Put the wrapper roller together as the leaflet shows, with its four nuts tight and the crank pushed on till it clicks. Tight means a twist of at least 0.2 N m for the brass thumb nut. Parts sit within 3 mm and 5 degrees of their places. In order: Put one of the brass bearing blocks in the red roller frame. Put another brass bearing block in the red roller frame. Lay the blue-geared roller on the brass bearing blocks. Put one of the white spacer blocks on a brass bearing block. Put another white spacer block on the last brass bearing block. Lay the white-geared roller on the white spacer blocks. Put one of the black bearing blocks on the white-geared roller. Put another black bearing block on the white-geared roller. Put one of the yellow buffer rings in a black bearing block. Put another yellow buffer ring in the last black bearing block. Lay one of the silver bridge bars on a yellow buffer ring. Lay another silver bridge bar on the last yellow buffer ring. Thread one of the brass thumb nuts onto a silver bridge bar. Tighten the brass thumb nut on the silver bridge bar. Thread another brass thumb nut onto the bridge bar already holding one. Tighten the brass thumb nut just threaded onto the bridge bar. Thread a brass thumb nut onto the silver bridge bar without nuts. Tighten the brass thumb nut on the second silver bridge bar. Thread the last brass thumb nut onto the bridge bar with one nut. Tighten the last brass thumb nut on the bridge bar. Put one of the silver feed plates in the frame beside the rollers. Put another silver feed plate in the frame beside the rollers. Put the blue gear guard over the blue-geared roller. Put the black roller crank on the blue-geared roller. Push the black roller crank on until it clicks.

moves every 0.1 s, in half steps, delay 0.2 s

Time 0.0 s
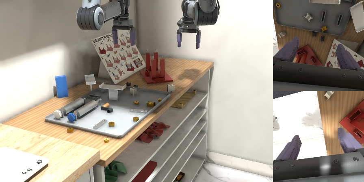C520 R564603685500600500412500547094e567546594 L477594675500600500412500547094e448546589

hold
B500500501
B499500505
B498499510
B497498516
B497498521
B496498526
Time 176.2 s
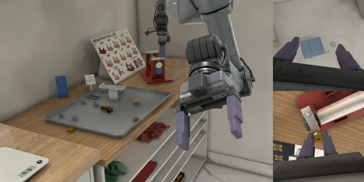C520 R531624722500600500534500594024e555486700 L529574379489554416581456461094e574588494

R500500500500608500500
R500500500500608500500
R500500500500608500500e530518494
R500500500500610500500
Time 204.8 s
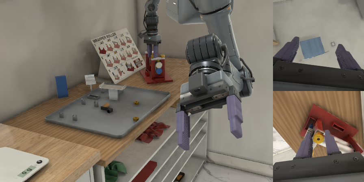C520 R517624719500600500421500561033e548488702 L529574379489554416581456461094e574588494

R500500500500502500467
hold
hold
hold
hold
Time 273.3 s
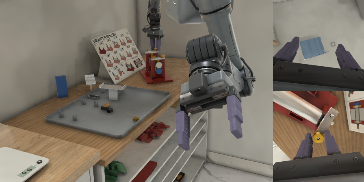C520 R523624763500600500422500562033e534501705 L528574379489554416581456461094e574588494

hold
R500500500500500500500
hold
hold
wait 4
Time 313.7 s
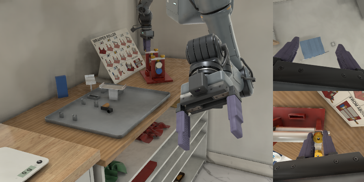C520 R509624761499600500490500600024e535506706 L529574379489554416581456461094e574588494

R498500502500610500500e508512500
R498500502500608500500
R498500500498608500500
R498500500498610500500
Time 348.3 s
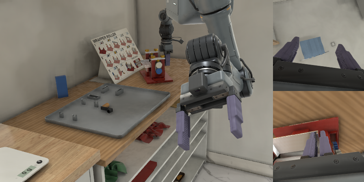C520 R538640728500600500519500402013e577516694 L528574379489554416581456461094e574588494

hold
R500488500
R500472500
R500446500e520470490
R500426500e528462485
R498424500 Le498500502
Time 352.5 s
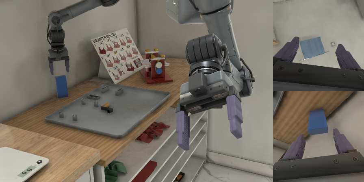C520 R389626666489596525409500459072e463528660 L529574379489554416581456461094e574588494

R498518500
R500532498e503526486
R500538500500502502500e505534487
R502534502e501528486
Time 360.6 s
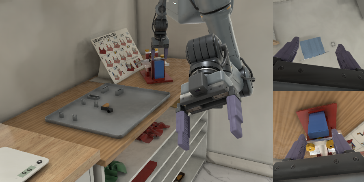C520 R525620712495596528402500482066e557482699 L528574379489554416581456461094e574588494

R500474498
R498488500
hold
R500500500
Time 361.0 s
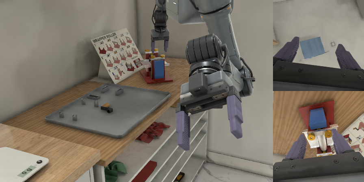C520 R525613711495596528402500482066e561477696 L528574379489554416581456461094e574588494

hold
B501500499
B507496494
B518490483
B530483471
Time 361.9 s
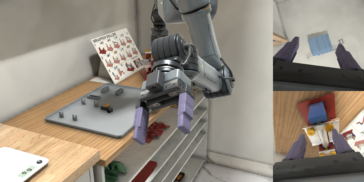C520 R525613720498596528400500492066e558477702 L495574389481554418577456453094e547588501

B545475458
B537479464
B527485474
B515491485
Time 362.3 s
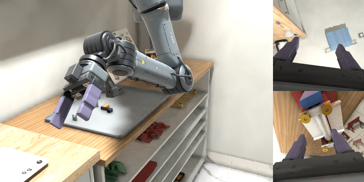C520 R524613734502596528400500507066e555477710 L446574411469554422569456443094e519588511

hold
hold
hold
hold
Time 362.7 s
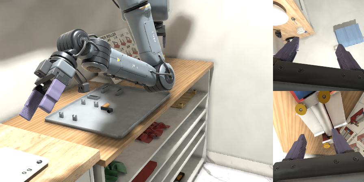C520 R526613736503596528400500510066e555477712 L439574415467554422567456441094e514588514

hold
hold
R496490499500498500500
R490482498500496500500
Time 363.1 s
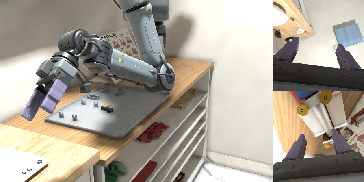C520 R526613736503596528400500509066e555477712 L439574415467554422567456441094e514588514

R475486495500490500500
R455498489498484500500
R432508484498476500500
R416516481500468500515
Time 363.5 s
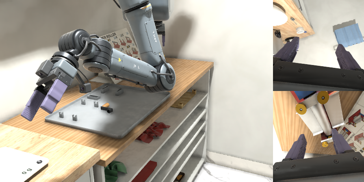C520 R522610735501596528400500504066e555476712 L439574415467554422567456441094e514588514

R409518477500464500500
R409518477498464500500
R411518476498464500500
R416518472498464500500
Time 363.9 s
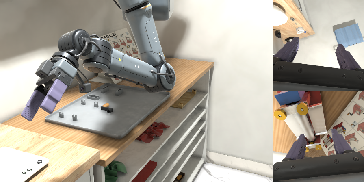C520 R503613731495596527402500479066e547483719 L439574415467554422567456441094e514588514

R419518467498462500500
R423518466500464500500
R427518467500464500500
R430518463498464500500
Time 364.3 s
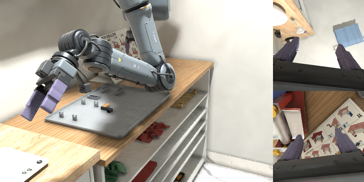C520 R482618723487597523414500450081e538493725 L439574415467554422567456441094e514588514

R432518462498464500500
R437518458498464500500
R441518457498464500500
R446518454500464500500
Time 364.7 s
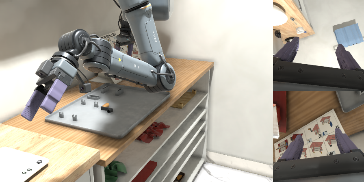C520 R467622715482597517431500427081e529503729 L439574415467554422567456441094e514588514

R451518451500464498500
R455518450498464498500
R458518446498464500500
R465518444500464500500
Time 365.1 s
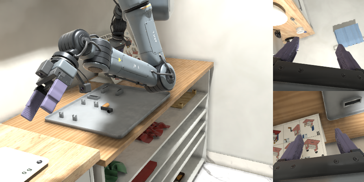C520 R457626705480597512451500413081e520512731 L439574415467554422567456441094e514588514

R469518443500464498500
R472518439500464498500
R474518437500464498500
R481518435498464498500e456532493
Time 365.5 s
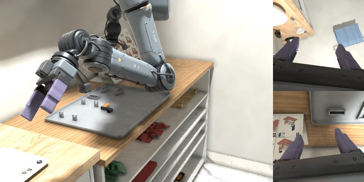C520 R449630693478597506477500403081e511521730 L439574415467554422567456441094e514588514

R483518433498464500500
R483518433500464500500
R490518431500464498500
R492516429500464498500
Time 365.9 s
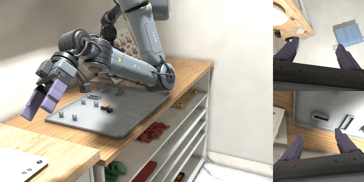C520 R445635676479598498509500400081e502529728 L439574416467554422567456441094e514588514

R495518427500464498500
R499518424500464498500
R504518421500464500500e452536474
R508518420500462500500e451534471
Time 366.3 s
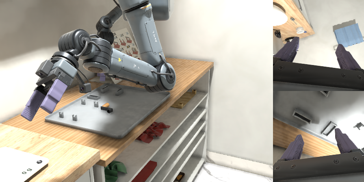C520 R443638660481598493536500407081e492537724 L439574415467554422567456441094e514588514

R511518418500462498500
R515518417500464498500
R518518414500464498500
R522518413500464498500
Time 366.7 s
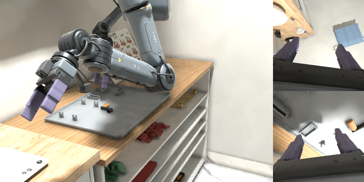C520 R446643642485598488561500421081e481546716 L439574415467554422568456441094e514588514

R524518411500464500500
R528518412502466500500e451540439
R526516422502470498500
R519512437500476498500
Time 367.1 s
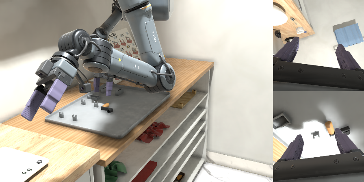C520 R451647622489598486581500441081e471556704 L439574416467554422567456441094e514588514

R514512462500484500500
R510510482500492500500
R504506493
R500502498
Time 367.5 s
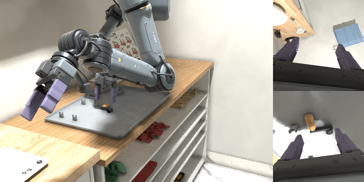C520 R454649612492598485588500452081e467560696 L439574415467554422567456441094e514588514

hold
hold
hold
R500510498
R500520498500498500500
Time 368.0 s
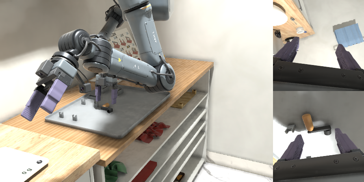C520 R455650612492598485588500452081e467560696 L439574415467554422567456441094e513588514

R503532496
R500540498
R500534498
R500524500
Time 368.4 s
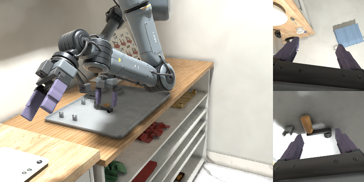C520 R455655611492599485588500453081e468563695 L439574416467554422567456441094e514588514

R500512502
hold
hold
R500500500500500500460
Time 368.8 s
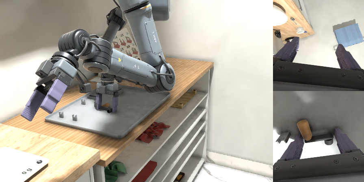C520 R455660611492598485588500453081e469564694 L439574415467554422567456441094e514588514

R500500500500500500460
R500500500500500500460
hold
R500500500500500500460
R500500500500500500490
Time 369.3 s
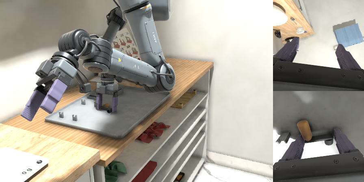C520 R455660611492598485588500453069e469564694 L439574415467554422567456441094e513588514

R500500500500500500490
R500500500500500500490
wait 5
R500486500
R500470500e491488504
R499456506e490482510
R503448513e494478517
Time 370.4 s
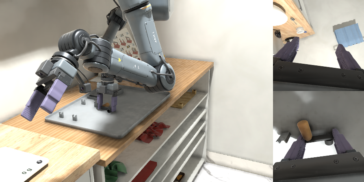C520 R455656611492598485588500453069e468562695 L439574415467554422567456441094e514588514

R510454531500496500500
R515466554500494500500
R523476578500492500500
R528478594500490500500
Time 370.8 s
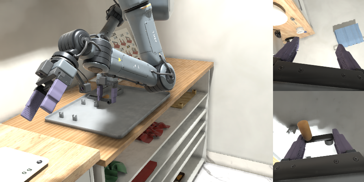C520 R456647616492598484589500455069e470556703 L439574415467554422567456441094e514588514

R530478600500488500500
R530478602500488500500
R530476600500488500500
R530476602500488500500
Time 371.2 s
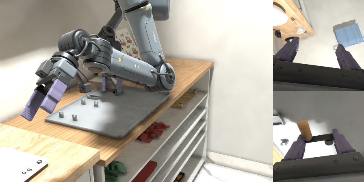C520 R462642637493598484592500462069e486543720 L439574416467554423567456441094e514588514

R530478602500490500500
R530478602500490500500
R530478602500488500500
R528478600500488500500
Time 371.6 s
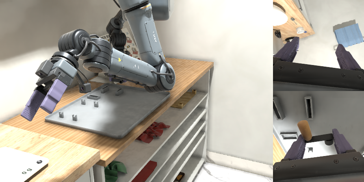C520 R469637660494598483595500470069e506526729 L439574416467554423567456441094e514588514

R530476602500490500500
R530476602500490500500
R530478602500488498500
R528478602500488498500e557456491
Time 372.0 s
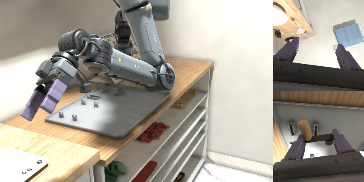C520 R477631686496598483598500480069e523510730 L439574416467554423567456441094e514588514

R528478600500490500500e551464488
R528478600500490500500e541468488
R530478602500488500500e533472488
R530476604502488500500
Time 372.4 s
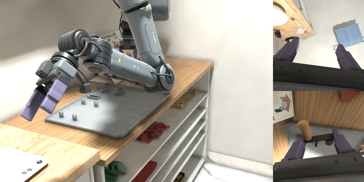C520 R483626708498598482599500488069e534502728 L439573415467554422567456441094e514587514

R530476602502490500500
R530478602500490500500
R530478602500488500500
R528478602500488500500
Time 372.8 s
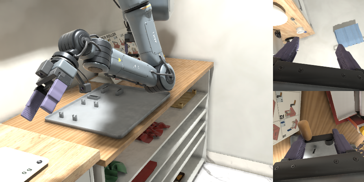C520 R489621728499598483600500496069e538497726 L439574415467554422567456441094e513588514

R530482602500488498500
R530488604502488498500
R530496604502490500500
R528506602500490500500
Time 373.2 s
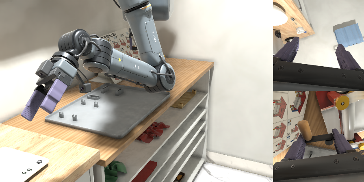C520 R497617754501598483600500507069e536497727 L439574415467554422567456441094e513588514

R527526595500488500500
R525548587502490500500
R522566574502492498500
R519578559502494498500
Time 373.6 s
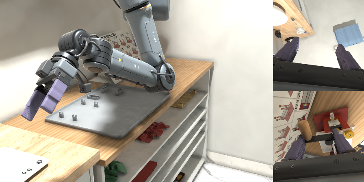C520 R502620773502598482599501514069e524508730 L439574416467554422567456441094e514588514

R510580539502496498500e429596489
R506576520e446582483
R502562498
R506548479
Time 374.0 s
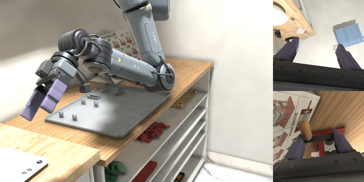C520 R506637784503598482598500518069e509530728 L439574415467554422567456441094e514588514

R506528471
R506512473
R504504482
hold
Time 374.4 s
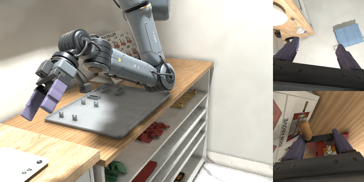C520 R507646779503599483598500518069e513529729 L439574415467554422567456441094e514588514

R498500498
hold
hold
R499500494500498502500
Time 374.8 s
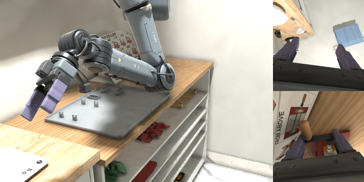C520 R507646778503599483598500518069e514528729 L439574415467554422567456441094e514588514

R498500489500496502500
R502500488
R503500486
R503500484
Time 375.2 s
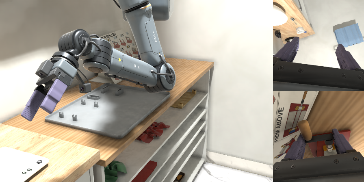C520 R507646776503599483598500519069e515526729 L439574415467554422567456441094e514588514

R503498486
R502500490
R501500496
hold
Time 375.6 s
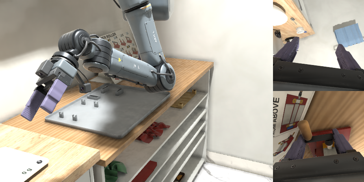C520 R507646773503599483598501519069e517523730 L439574415467554422567456441094e514588514

hold
R501500496
R502500492
R502500488
R503500486
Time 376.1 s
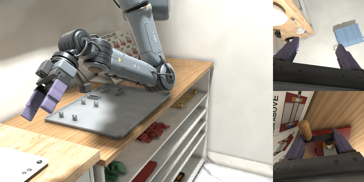C520 R508646773503599483598501519069e518522730 L439574416467554422567456441094e514588514

R503500486
R504502482
hold
hold
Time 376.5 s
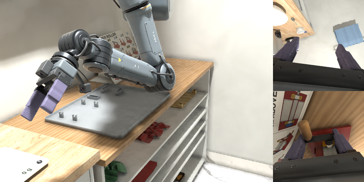C520 R508646772502599484598501520069e519520730 L439574416467554423567456441094e514588514

hold
R502502490
R501502496
R499502504
R498500510
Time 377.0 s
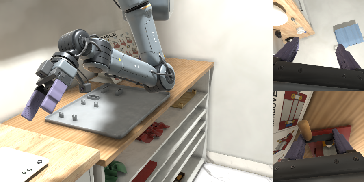C520 R508646772502599484598501520069e519521730 L439574416467554422567456441094e514588514

R496498509
hold
hold
R502498498
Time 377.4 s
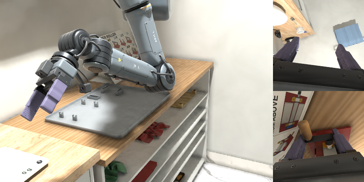C520 R508646773503599483598500519069e517523730 L439574415467554422567456441094e514588514

R503498496
R503500495
hold
hold
